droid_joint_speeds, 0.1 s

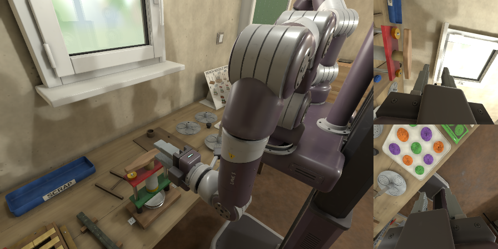R joints 36 0 32 130 0 19 1, 247 -326 273, 0 0 -100, -60 -80 0, 42. L joints 93 16 66 100 -93 -90 87, 272 417 333, 100 -1 1, -1 -1 100, 31. Torso joints 822. Base. Camera -40 661 666, 56 -63 -53, -74 -67 1

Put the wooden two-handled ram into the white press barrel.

done
